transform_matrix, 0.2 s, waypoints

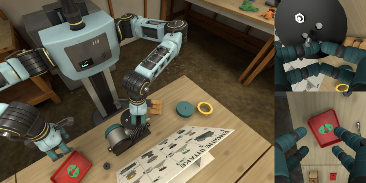R 411 -266 217, 0 0 -100, 100 0 0, 41, tips 18 -29 131, 19 29 131, -19 28 131, -19 -29 131. L 457 41 180, -1 0 -100, -81 58 0, 0, tips 19 8 109, 19 -8 109, -19 -5 108, -19 6 108. Base. Camera 706 -87 723, -54 28 -79, 54 84 -7
right matrix: 0.000 1.000 0.001 0.411 1.000 0.000 0.003 -0.266 0.003 0.001 -1.000 0.217; gripper: 0.041; thumb: 0.018 -0.029 0.131; index: 0.019 0.029 0.131; middle: -0.019 0.028 0.131; ring: -0.019 -0.029 0.131
left matrix: -0.581 -0.814 -0.007 0.457 -0.814 0.581 -0.001 0.041 0.005 0.005 -1.000 0.180; gripper: 0.000; thumb: 0.019 0.008 0.109; index: 0.019 -0.008 0.109; middle: -0.019 -0.005 0.108; ring: -0.019 0.006 0.108
base: 0.000 0.000 0.000

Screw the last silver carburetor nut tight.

right matrix: 0.001 1.000 0.000 0.411 1.000 -0.001 0.002 -0.266 0.002 0.000 -1.000 0.216; gripper: 0.042; middle: -0.019 0.029 0.131
left matrix: -0.879 -0.477 -0.008 0.462 -0.477 0.879 0.003 0.035 0.005 0.006 -1.000 0.178; thumb: 0.019 0.001 0.104; index: 0.019 0.003 0.101; middle: -0.019 0.002 0.102; ring: -0.019 -0.002 0.102
